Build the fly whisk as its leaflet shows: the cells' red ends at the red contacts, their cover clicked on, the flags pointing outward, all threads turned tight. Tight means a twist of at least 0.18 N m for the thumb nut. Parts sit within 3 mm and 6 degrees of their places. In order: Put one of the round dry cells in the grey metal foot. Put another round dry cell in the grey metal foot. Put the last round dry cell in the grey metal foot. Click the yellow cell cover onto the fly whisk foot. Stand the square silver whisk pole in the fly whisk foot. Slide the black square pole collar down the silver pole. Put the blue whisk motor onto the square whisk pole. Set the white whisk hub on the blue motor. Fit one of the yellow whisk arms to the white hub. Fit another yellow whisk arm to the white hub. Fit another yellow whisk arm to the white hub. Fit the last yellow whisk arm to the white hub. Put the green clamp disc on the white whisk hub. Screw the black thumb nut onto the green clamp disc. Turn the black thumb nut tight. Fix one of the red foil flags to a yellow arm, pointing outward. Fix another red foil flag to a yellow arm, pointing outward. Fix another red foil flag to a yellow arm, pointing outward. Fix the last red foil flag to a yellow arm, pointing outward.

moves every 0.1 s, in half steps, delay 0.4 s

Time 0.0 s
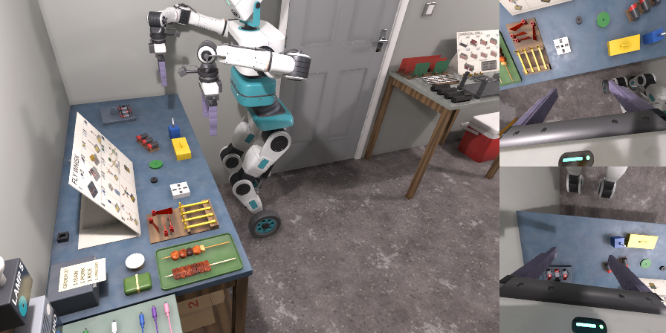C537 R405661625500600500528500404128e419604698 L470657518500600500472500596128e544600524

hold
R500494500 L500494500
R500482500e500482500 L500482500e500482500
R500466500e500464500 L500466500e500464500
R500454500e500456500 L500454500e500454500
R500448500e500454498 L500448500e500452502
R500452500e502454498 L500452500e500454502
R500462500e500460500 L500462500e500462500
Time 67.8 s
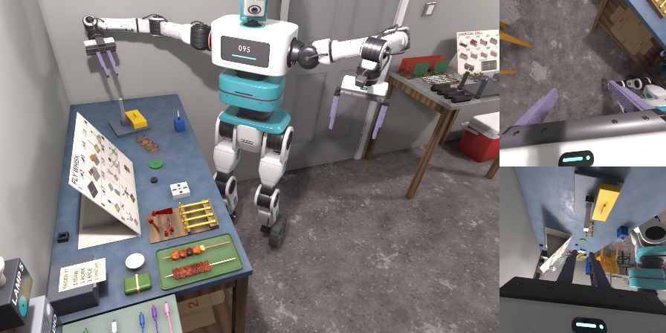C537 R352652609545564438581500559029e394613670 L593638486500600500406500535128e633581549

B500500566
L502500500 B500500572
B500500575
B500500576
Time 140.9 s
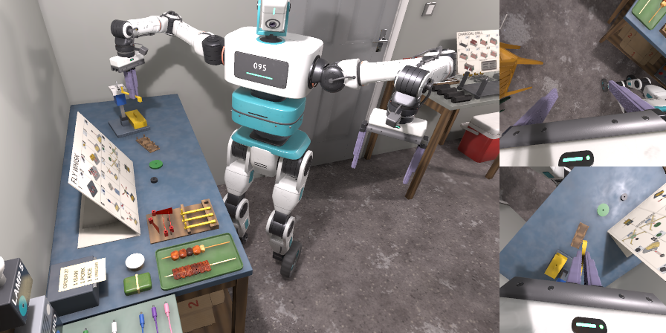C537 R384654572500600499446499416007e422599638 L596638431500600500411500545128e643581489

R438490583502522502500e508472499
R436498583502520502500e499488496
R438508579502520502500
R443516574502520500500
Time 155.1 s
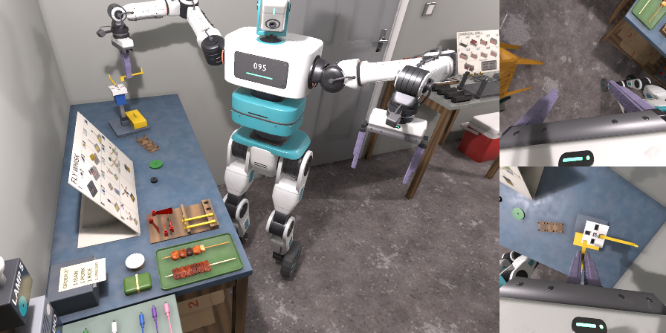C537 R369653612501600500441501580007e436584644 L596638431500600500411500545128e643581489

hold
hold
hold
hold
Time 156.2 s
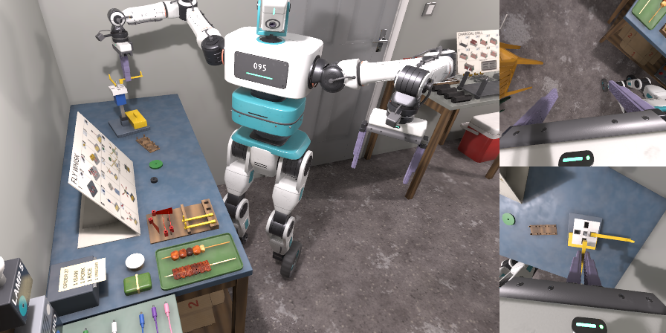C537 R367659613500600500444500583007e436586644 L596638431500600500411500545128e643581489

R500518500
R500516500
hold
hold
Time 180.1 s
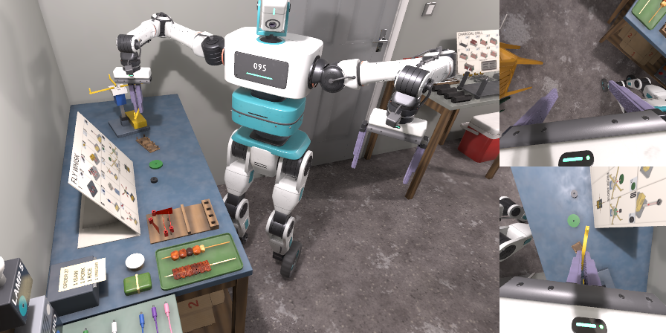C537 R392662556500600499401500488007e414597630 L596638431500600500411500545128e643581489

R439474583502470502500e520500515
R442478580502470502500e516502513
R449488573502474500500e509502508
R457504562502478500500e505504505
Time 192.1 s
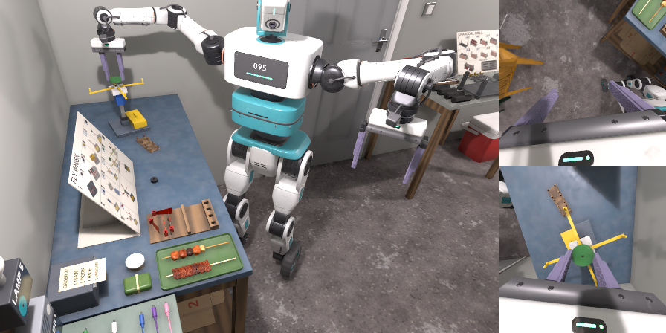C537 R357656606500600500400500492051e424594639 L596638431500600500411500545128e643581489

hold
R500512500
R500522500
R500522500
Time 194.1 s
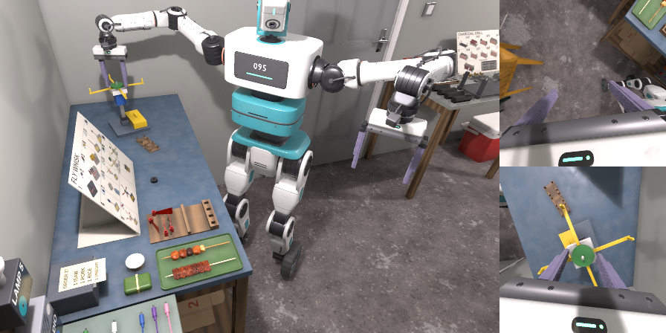C537 R357662606500600500400500492068e424595639 L596638431500600500411500545128e643581489

R535466435500488498500
R546482416500484498500e491506494
R552494407500480500500
R552500407498480500500
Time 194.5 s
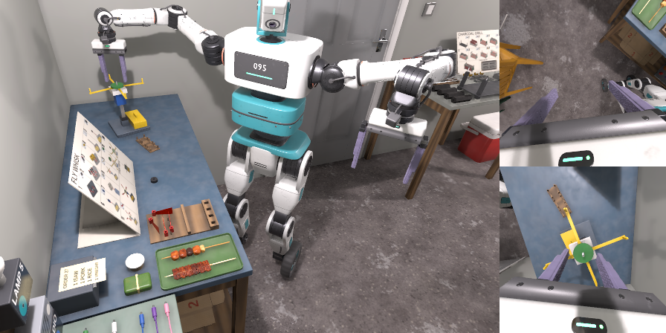C537 R358653603500600500400500490068e424593639 L596638431500600500411500545128e643581489

R549520411498482498492
R547540415498482498500
R544552418498482500492
R544556420498484500500
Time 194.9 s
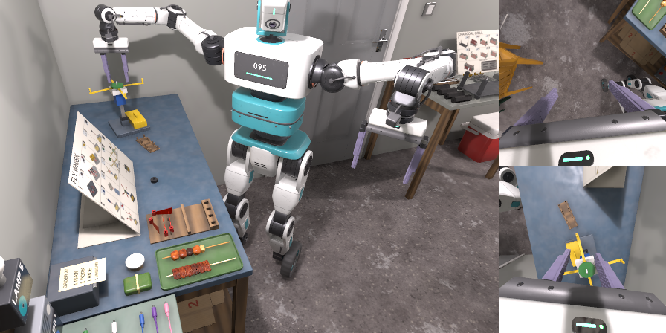C537 R369649585499600501403500477060e421594636 L596638431500600500411500545128e643581489

R543556422498484500500
R543556422498484500500
R544556420500484500500
R544556420500484500500
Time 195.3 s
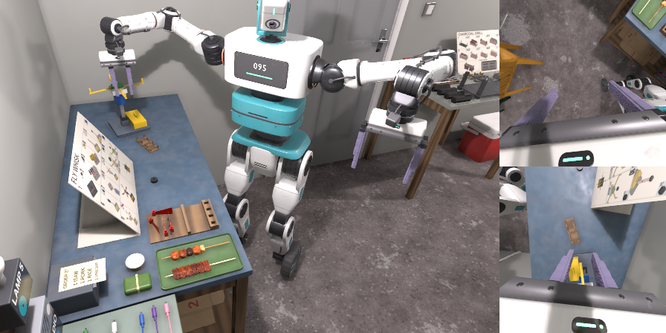C537 R379658567500600500407500464044e415596631 L596638431500600500411500545128e643581489

R543558422498484500500
R543556422498484500500
R543556422498484500500
R544556420498484500500
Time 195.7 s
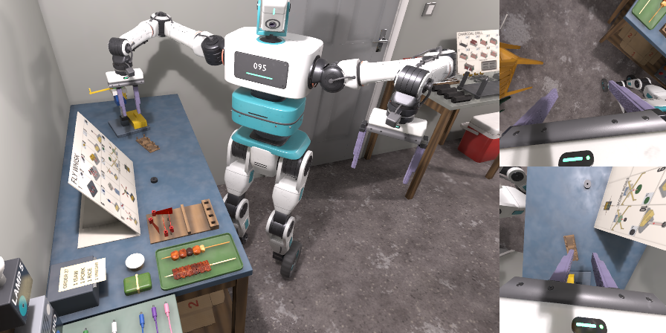C537 R388669551500600501411500454044e408599623 L596638431500600500411500545128e643581489

R544556420500484500500
R543556422500482500500e479548419
R543556426498484500500e487542421
R540554430498486500500
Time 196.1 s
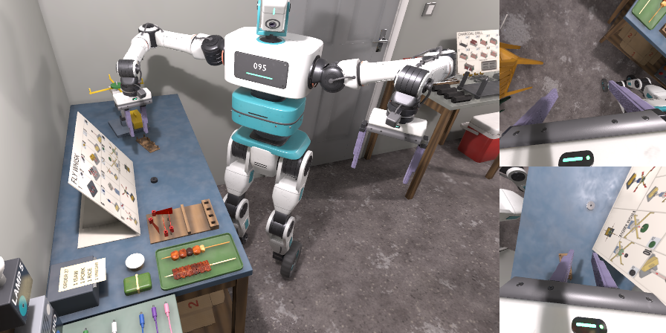C537 R399684532500600500418500442044e398611604 L596638431500600500411500545128e643581489

R532554440498488500500
R526554454500490500500
R517550472500494502500
R506544487498496502500
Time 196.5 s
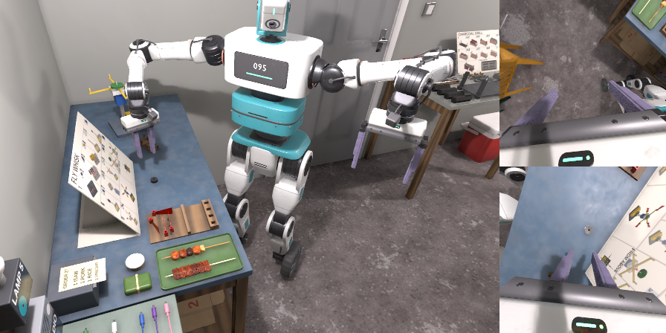C537 R408695517500600500425500434044e395619590 L596638430500600500411500545128e643581489

R501524496
hold
R500500500
hold
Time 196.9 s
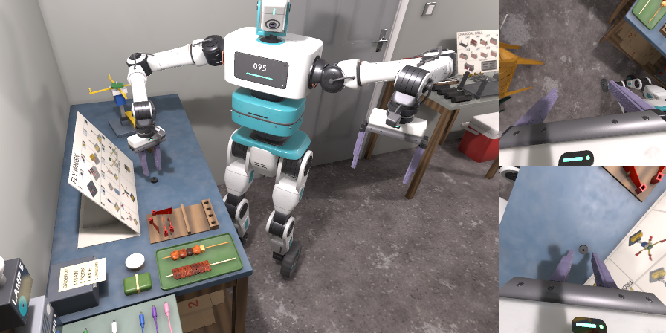C537 R414708506499600501431500428044e396628577 L596638430500600500411500545128e643581489

hold
hold
hold
R500504500500502498500
R500510502
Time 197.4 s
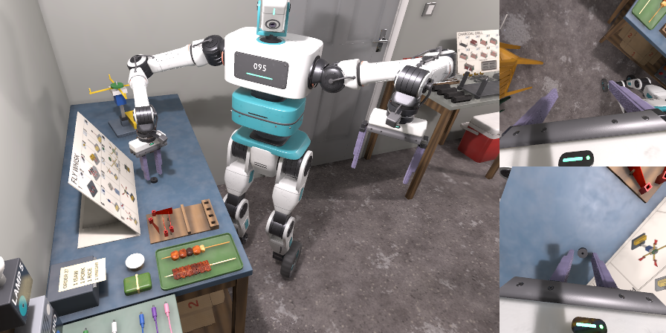C537 R414710506500600500431499428044e396628578 L596638431500600500411500545128e643581489

R500520502
R500528500
R500524500
R500516500
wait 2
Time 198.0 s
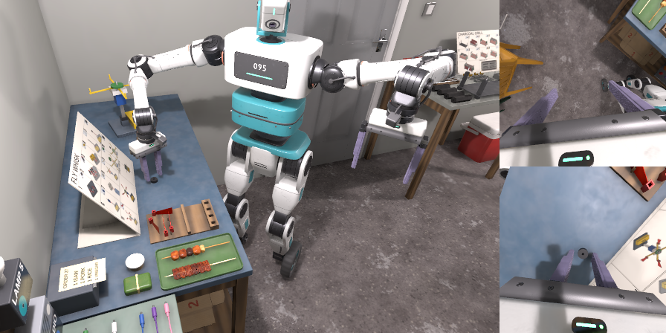C537 R414713506500600500430500428044e396629577 L596638431500600500411500545128e643581489

R498500500500500500460
R498500500500500500460
R500500500500500500460
hold
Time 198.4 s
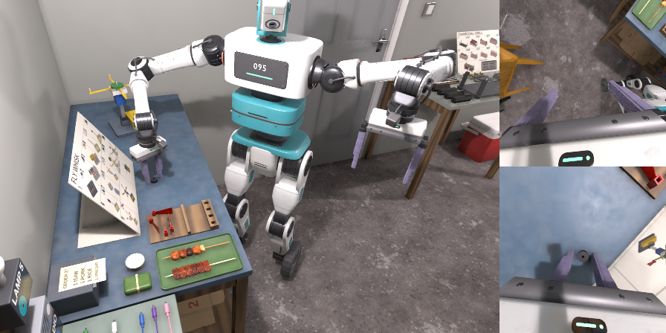C537 R414716506500600500430500428044e396630577 L596638431500600500411500545128e643581489

R500500500500500500466
hold
hold
hold
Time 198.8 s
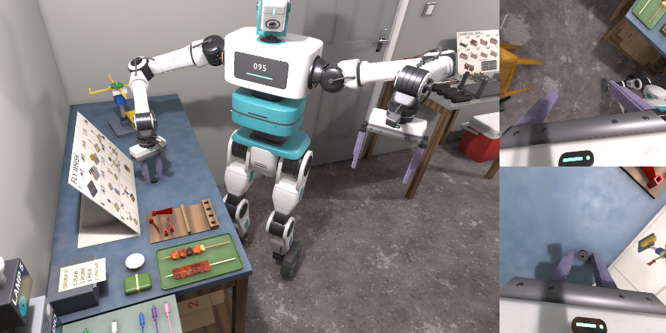C537 R414716506501600500430500428026e396630577 L596638431500600500411500545128e643581489

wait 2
R500476502
R497452508500498500500
R488442522500492500500
R479442539502488500500
R471438552500486500500
R465438563500482500500
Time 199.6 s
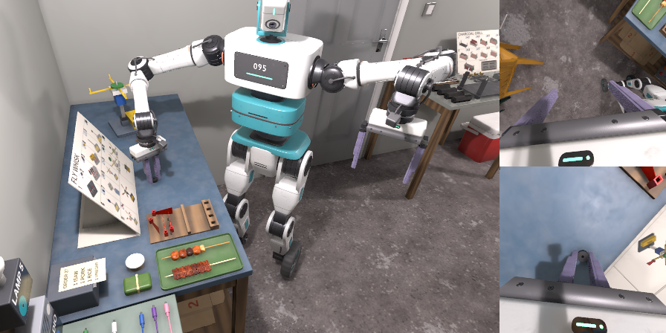C537 R414712506500600500431500428026e396628579 L596638430500600500411500545128e643581489

R460436570502480498500
R460436572502480498500
R460436572502480500500
R459436574502478500500
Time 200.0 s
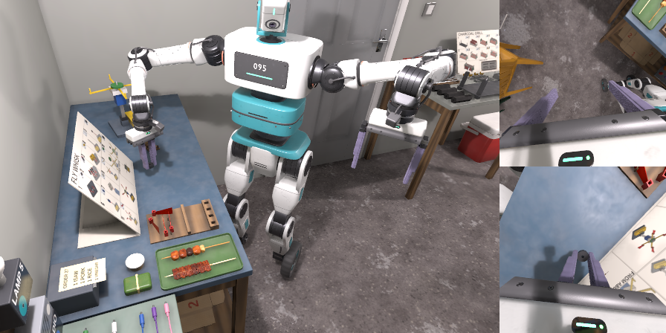C537 R409699516500600499438499422026e395619592 L596638430500600500411500545128e643581489

R459436574500478500500
R459438574500480500500
R460436572502480500500
R460436572502478500500
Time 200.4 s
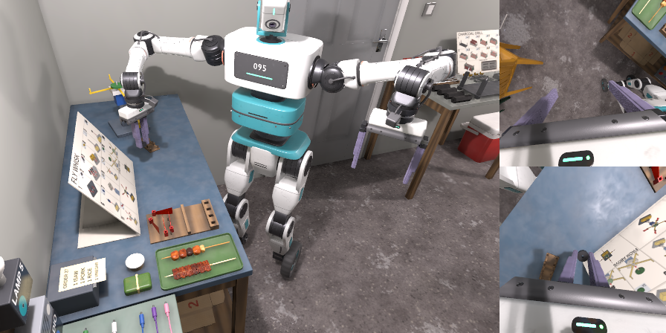C537 R401686530500600500449500414026e398610605 L596638431500600500411500545128e643582489

R459438574502478498500e538484551
R457436574502480498500
R457436574502480500500
R459440574500478500500
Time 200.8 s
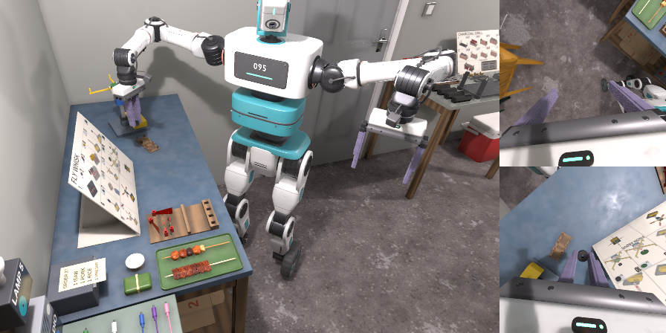C537 R390670548500600500466500406026e408599623 L596638431500600500411500545128e643582489

R457446576500476500500
R454456580502476500500
R451472585502476502500
R448486591502474502500e523502520
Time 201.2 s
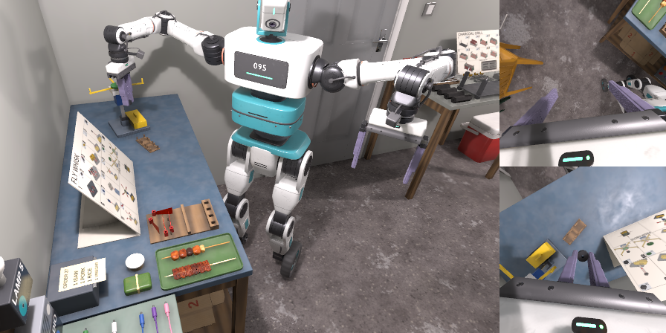C537 R381656565501600500482500402026e416597632 L596638431500600500411500545128e643581489

R448492593502474500500
R451496587502474500500
R456504580502476502500
R463514567502480502500
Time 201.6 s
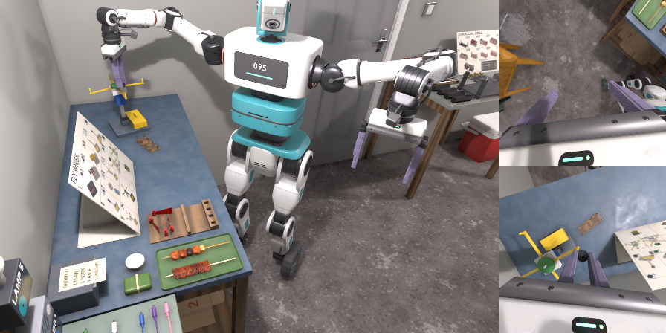C537 R372648580501600499497499400026e420595636 L596638430500600500411500545128e643581489

R474528544502488500500
R486536522502494500500
R495524507
hold
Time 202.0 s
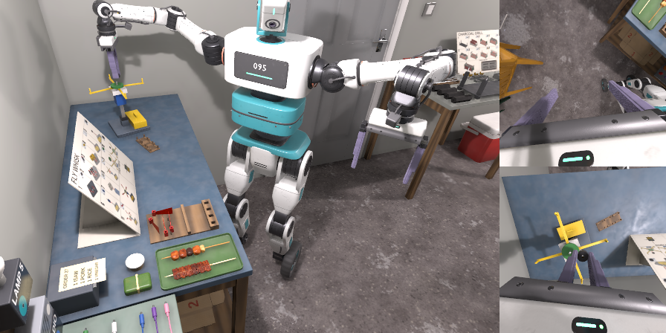C537 R360648601501600500518499402026e423595638 L596638431500600500411500545128e643581489

hold
hold
hold
hold
